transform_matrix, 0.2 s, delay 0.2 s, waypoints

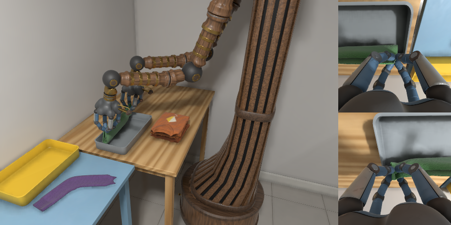R 592 227 912, 21 0 -98, 70 70 15, 10, tips 0 -14 176, 16 -2 178, -1 16 178, -14 -2 176. L 589 495 914, 21 0 -98, -69 71 -15, 10, tips 0 14 177, 13 2 177, -2 -16 177, -12 -1 176. Base. Camera -57 1404 1580, 28 -84 -47, -94 -33 2
right matrix: -0.686 0.697 0.209 0.592 0.712 0.702 -0.003 0.227 -0.149 0.147 -0.978 0.912; gripper: 0.010; thumb: 0.000 -0.014 0.176; index: 0.016 -0.002 0.178; middle: -0.001 0.016 0.178; ring: -0.014 -0.002 0.176
left matrix: -0.696 -0.688 0.208 0.589 -0.703 0.711 -0.003 0.495 -0.146 -0.148 -0.978 0.914; gripper: 0.010; thumb: 0.000 0.014 0.177; index: 0.013 0.002 0.177; middle: -0.002 -0.016 0.177; ring: -0.012 -0.001 0.176
base: 0.000 0.000 0.000

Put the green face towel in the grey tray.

right matrix: -0.684 0.700 0.206 0.591 0.716 0.698 0.003 0.227 -0.142 0.150 -0.978 0.890; gripper: 0.000; thumb: 0.000 -0.013 0.176; index: 0.010 0.000 0.174; middle: 0.000 0.010 0.175; ring: -0.011 0.000 0.174
left matrix: -0.696 -0.688 0.209 0.587 -0.703 0.711 -0.001 0.495 -0.148 -0.148 -0.978 0.891; gripper: 0.000; thumb: 0.000 0.013 0.176; index: 0.009 0.000 0.174; middle: 0.000 -0.011 0.174; ring: -0.009 0.000 0.174
base: -0.001 0.000 0.000
